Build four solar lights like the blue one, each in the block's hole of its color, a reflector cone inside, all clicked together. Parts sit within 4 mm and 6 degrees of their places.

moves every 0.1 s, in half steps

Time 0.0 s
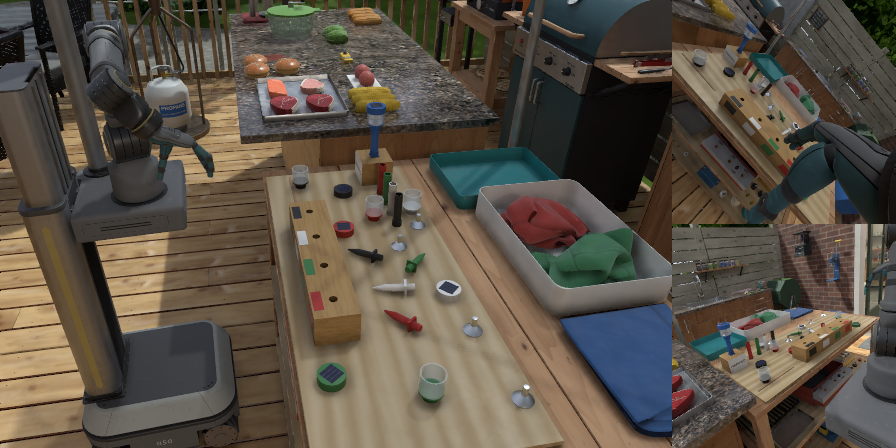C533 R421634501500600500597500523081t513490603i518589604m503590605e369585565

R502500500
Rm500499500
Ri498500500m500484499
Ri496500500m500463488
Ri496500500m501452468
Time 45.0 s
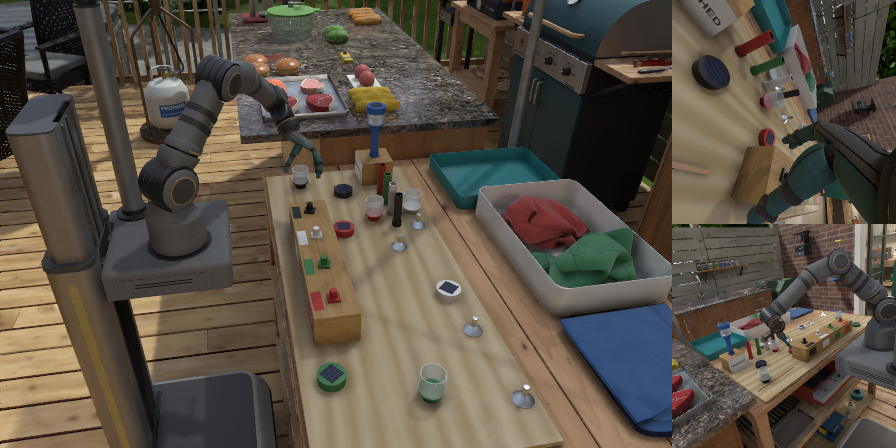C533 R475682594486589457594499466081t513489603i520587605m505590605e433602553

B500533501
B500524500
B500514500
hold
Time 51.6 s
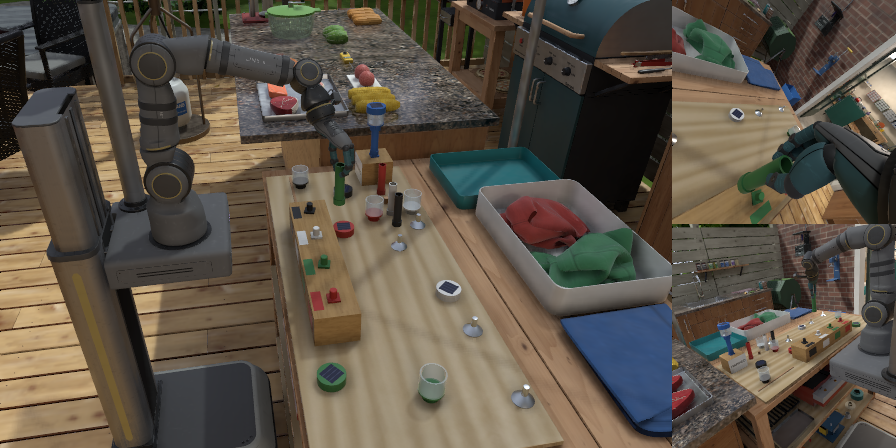C533 R500644521500600501560500420015t513524604i519551605m505552605e406584529

R450542385500530500500
R456556394498530500500
R470566424498524502500
R482566457498520502500
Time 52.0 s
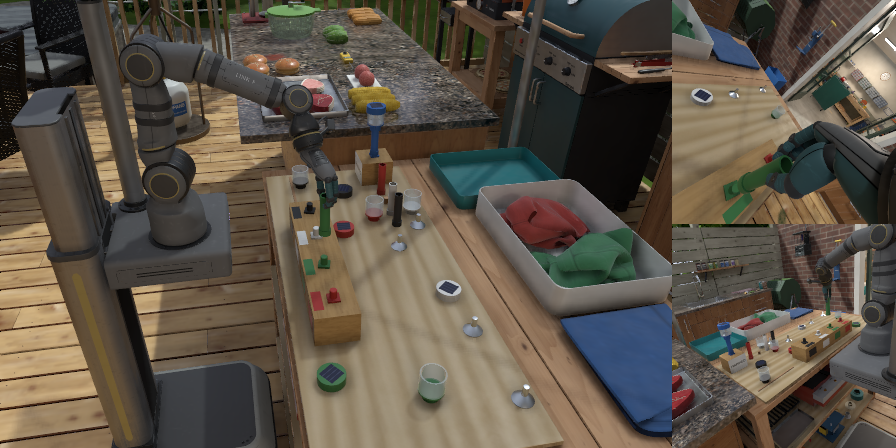C533 R493653505501600500547500412015t513524604i519551605m505552605e403584528

R493548483
R499524494500506500500
hold
hold
hold
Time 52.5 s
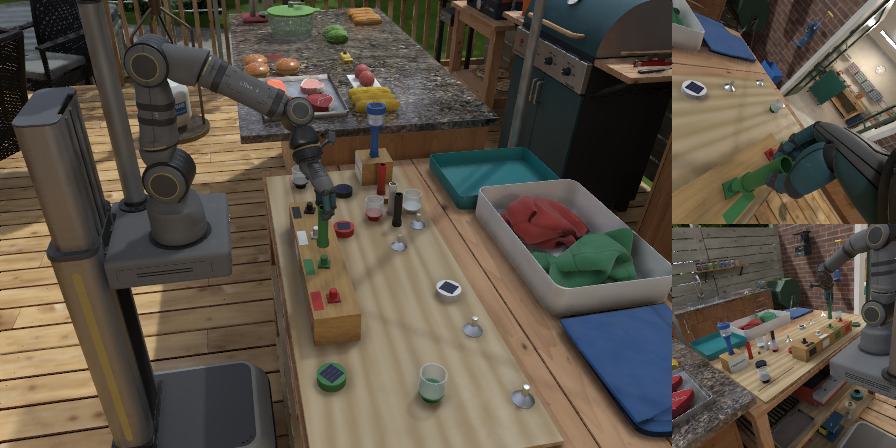C533 R492659503500600500543500409015t513524604i519551605m505552605e405584528

R510522486513500504500
R515544473524500508500
R517550470527500511500
R510538480522500508500
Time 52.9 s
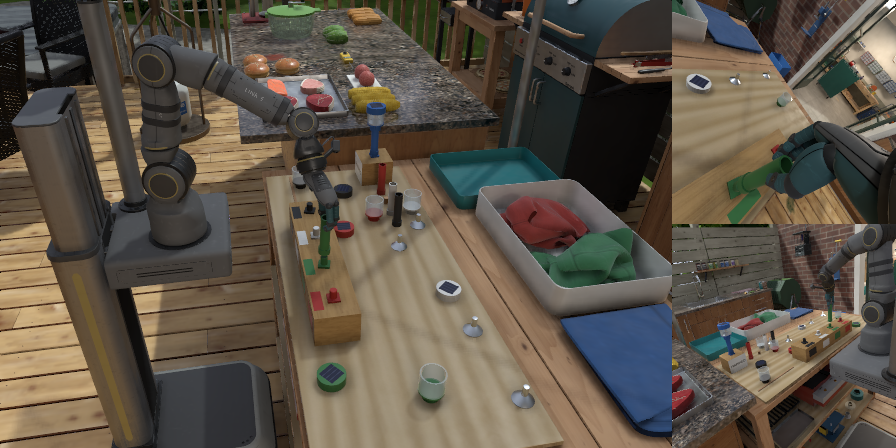C533 R494665500496599511542512410015t513524604i519551605m505552605e411584527

R503520493513500506500
R499510506504500501500
R493504516491500496500
R490502522480500490500
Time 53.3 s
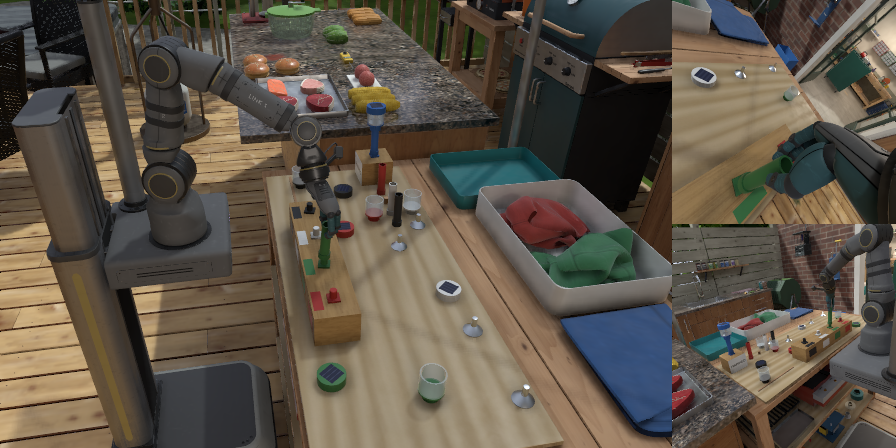C533 R494668500494599515542516411015t513524604i519551605m505552605e412584527

R490502522473500487500
R493506518473500489500
R498506513482500491500t501520493m500491496
hold
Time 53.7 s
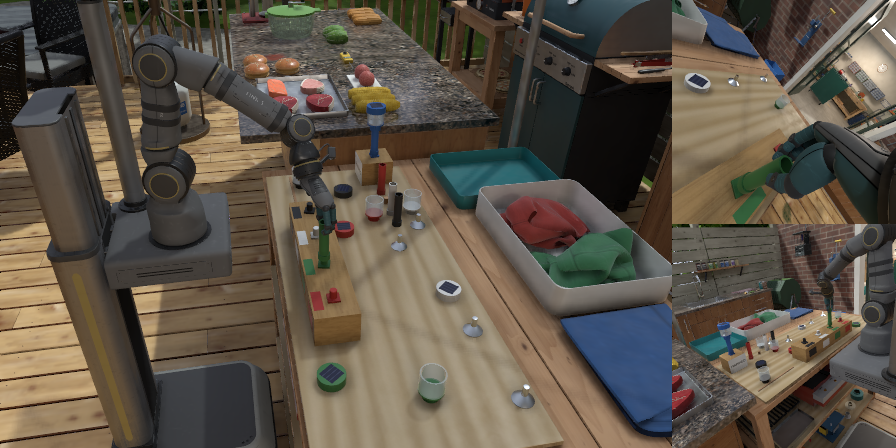C533 R492669503502600500543499409015t512524604i519551605m505552605e409584528

hold
R500500498
hold
R500502498
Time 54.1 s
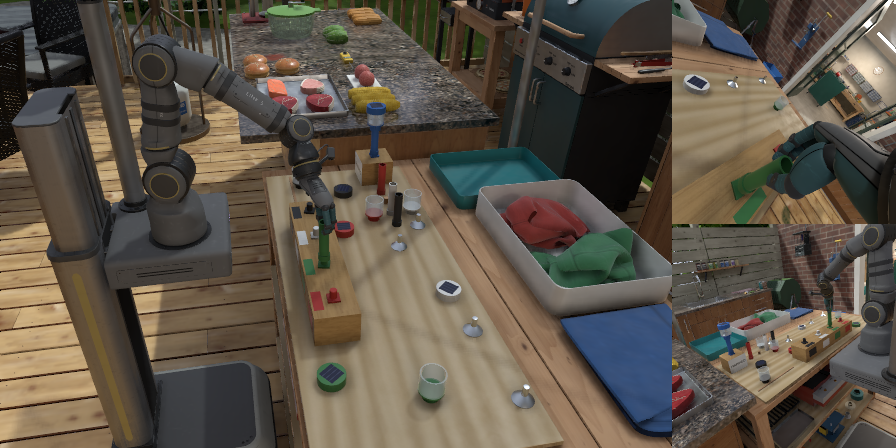C533 R492669503503600499543498410015t512524604i519551605m505552605e409584528

R502510500
R502520500
R502524500
R500520500
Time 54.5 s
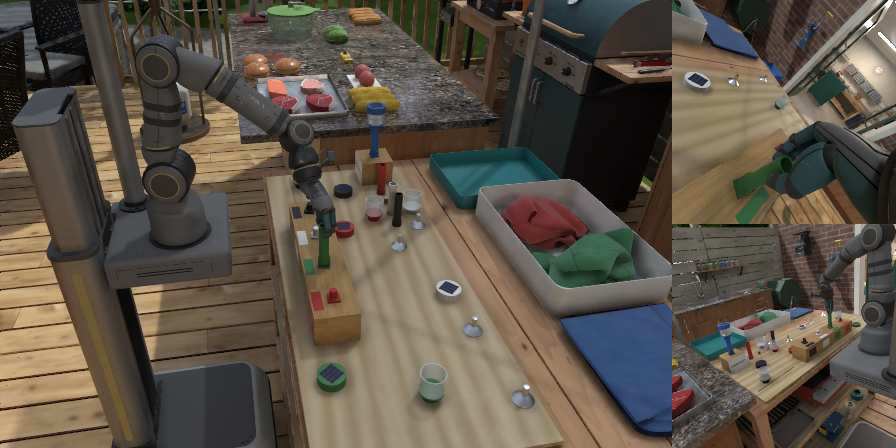C533 R492671503502600499542498410015t512524604i519551605m505552605e411584528

R500514500
R500512500
R502512500
hold
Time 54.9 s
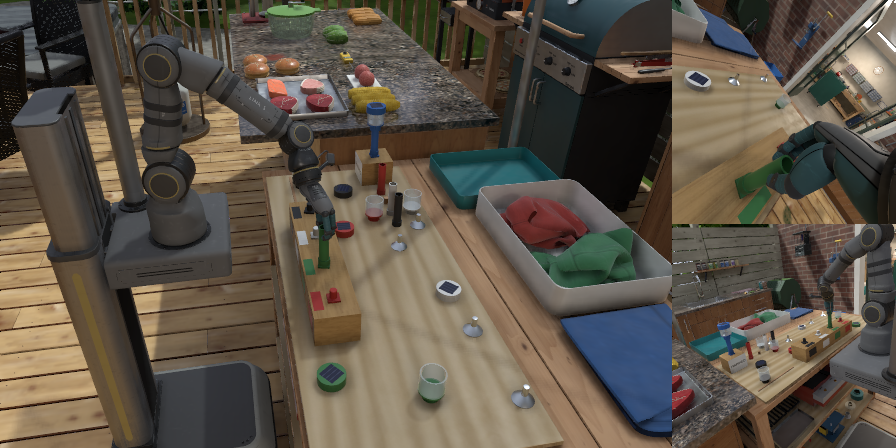C533 R492673503503600499543498410015t511524604i519551605m505552604e411584528

hold
R500504500t502516495i499491497m500493497
R500498500t501505499i500497499m500498499
R502496500t500499500i500501500m500501500
R502490500t500499500i499501500m500501500
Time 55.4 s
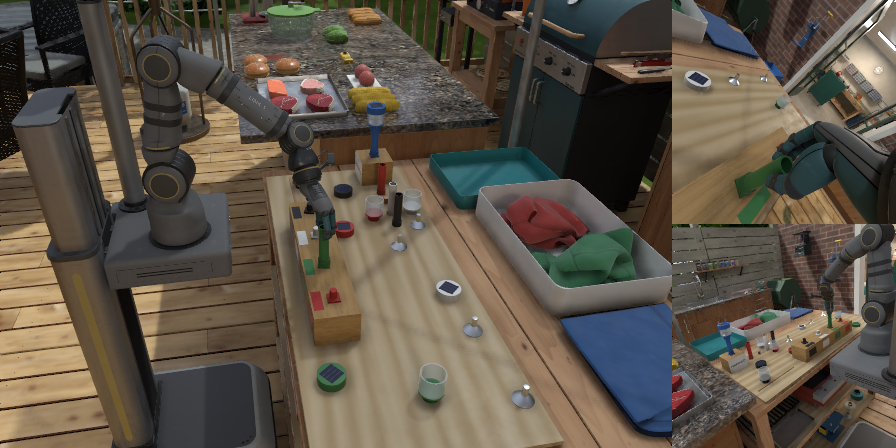C533 R492672503503600499542498409017t512523604i520551605m505553605e411584528

R502470500t500499500i499502500m500502500
R505448505500498500500t500498500i500502500m500502500
R525442534500492500500t500495500i500508500m500506500
R547448567500486502500t501492500i500511500m500509500
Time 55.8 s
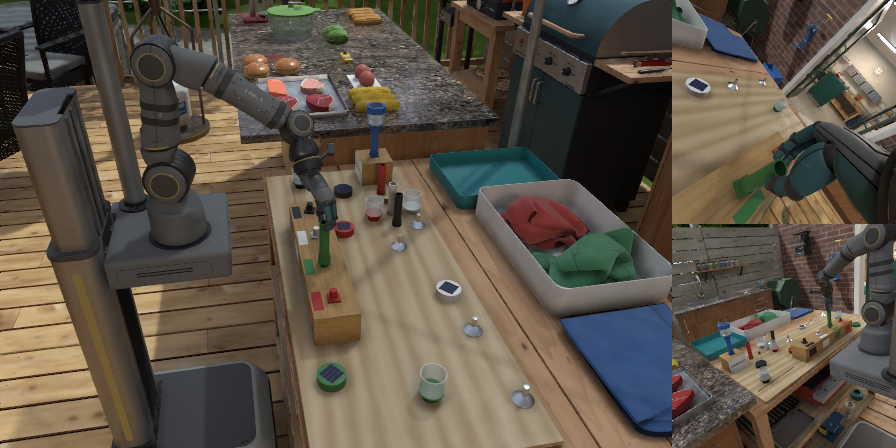C533 R493665505503600499544498410023t511521604i519555605m505556605e408584528

R566464592500482502500t501494500i500509500
R574478602500480502500
R574490604500480502500i501501500
R577496606500480500500
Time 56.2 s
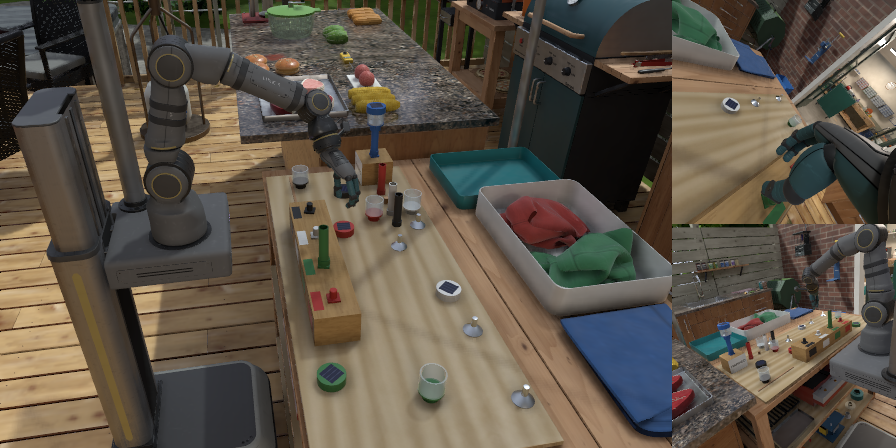C533 R505660522501600499554499416036t512515604i520564605m505564605e417585530

R577502606500480500500
R575506606502480500500
R574510604502480500500
R575514606502480500500
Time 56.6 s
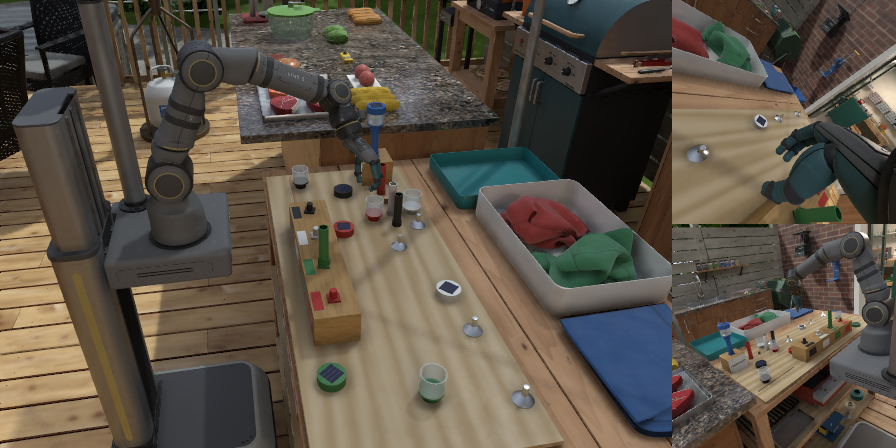C533 R519661541501600500564499423037t512515604i520563605m505564605e430589535

R574520604500480500500e577546531
R574526604500480500500
R572534601500480500500
R569542597502480500500
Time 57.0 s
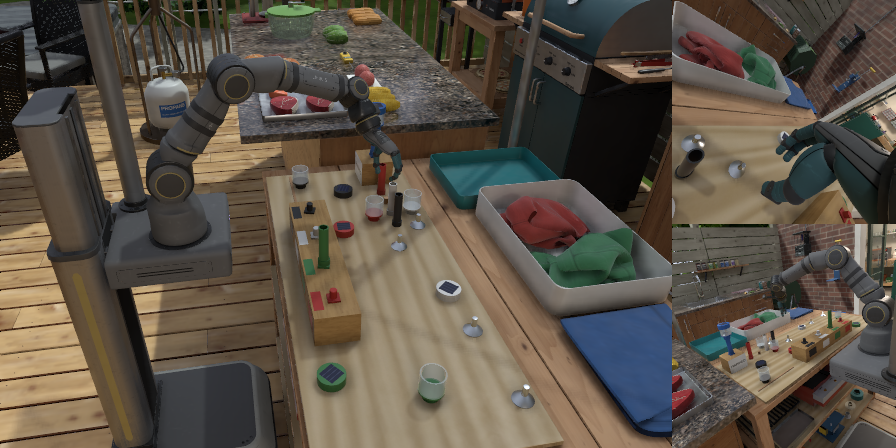C533 R530664558500600499572499430037t512515604i520563605m505564605e444599541

R563560588502480500500
R555574575502480500500
R538580550500482500500
R521572525500488498500
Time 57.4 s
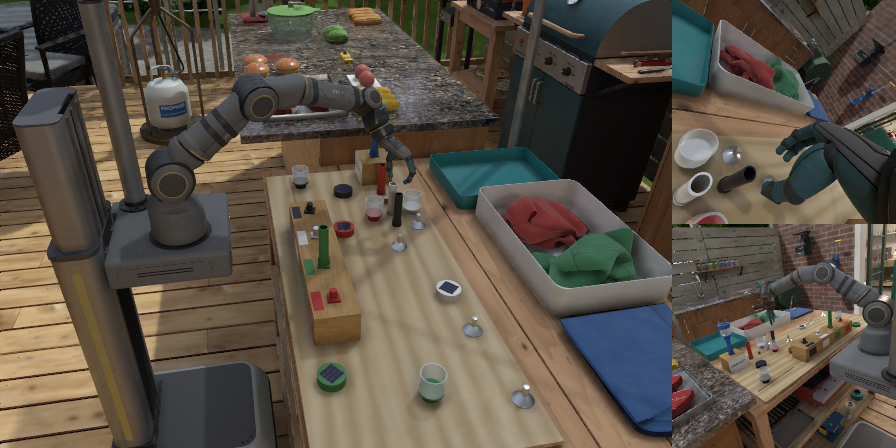C533 R541675574499600500579500439037t512515604i520563605m505564605e454612548

R507546505500494498500
R502522500
R500504500502498500500
hold
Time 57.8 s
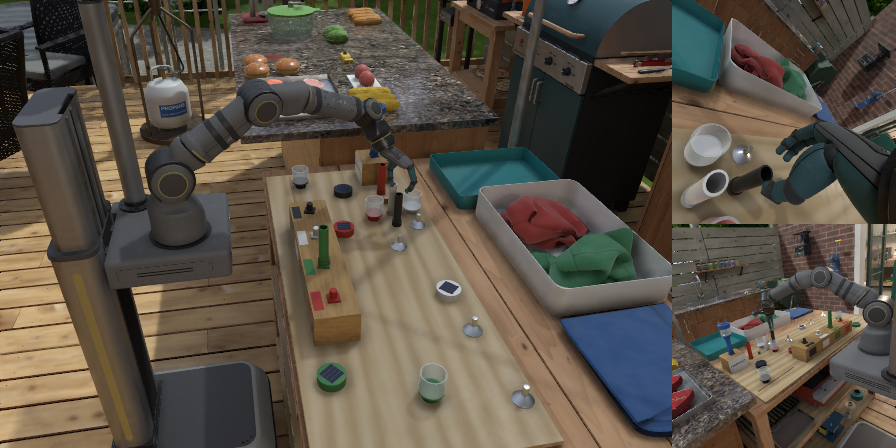C533 R543683576500600499582500443037t512515604i520563605m505564605e455615549

hold
R499528496t500503500i500497500m500498501
R499554496t500505500i500494500m500496501
R499560496t500505500m500496500
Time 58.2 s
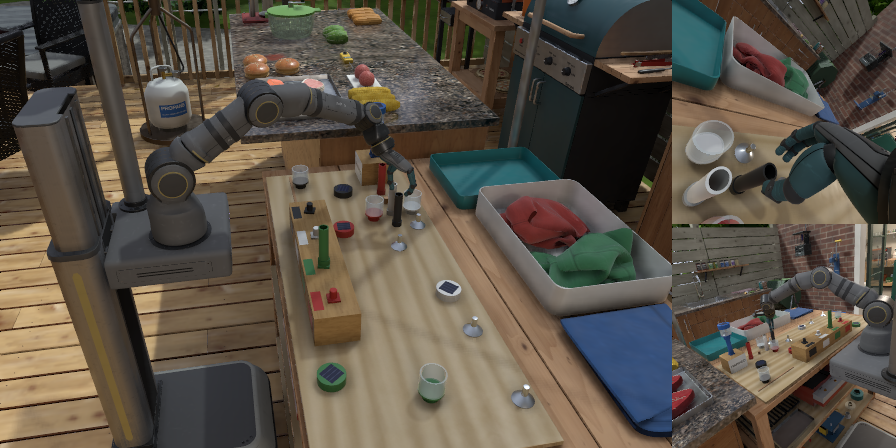C533 R543687575500600500582500443033t512517604i520561606m505563606e456616550

R500544498t500505500i500494500m500495500
Rt500504500i500494500m500494500
R500508498t500504500i500494500
Rt500504500i500494500m500495500
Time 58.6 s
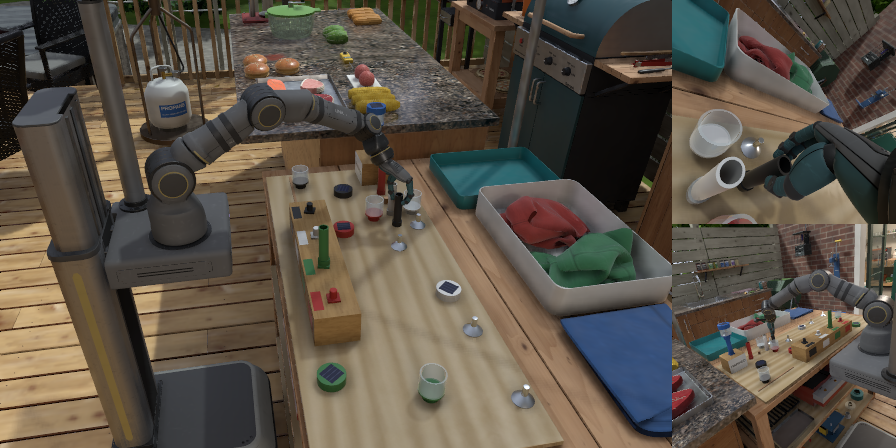C533 R543693575500600500582500443022t512521604i520555606m505557606e456618550

R500500498t500504500i500494500m500494500
Rt500499500i500499500m500494500
Rm500494500
Rt501506499i499495499m500498499
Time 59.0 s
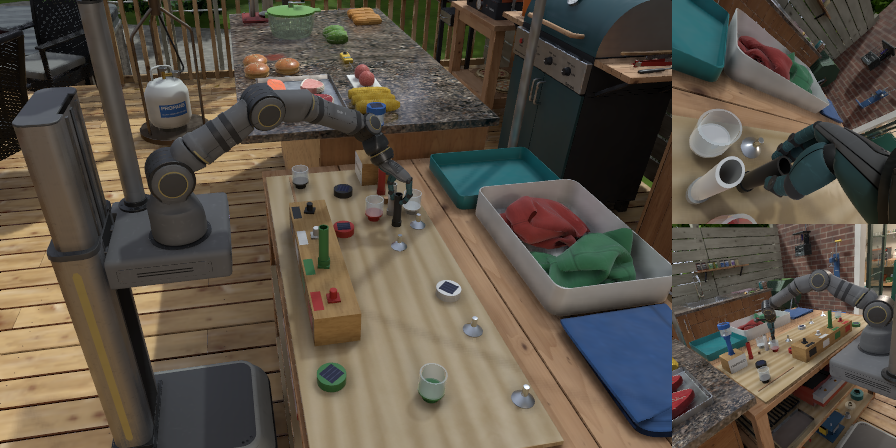C533 R543693575500600500582500443019t512520605i521552606m505551606e456617550

Rt502516496i498491497m500496497
Rt502517496
R500496498t502518495i498491497m500494497
R500474498
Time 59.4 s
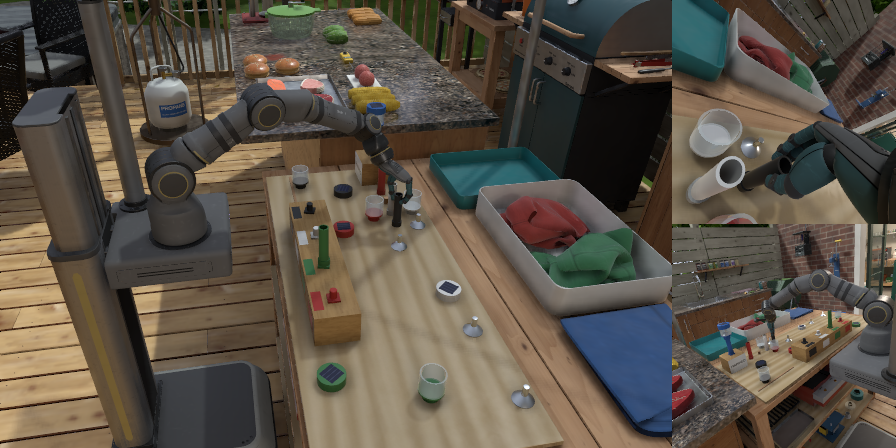C533 R542693575500600500582500443016t512523605i520551606m505551605e456617550

R498448498t502518495i498490497
R479422494
R455408488t502518494i498489496m500493497
R428410483e437414467
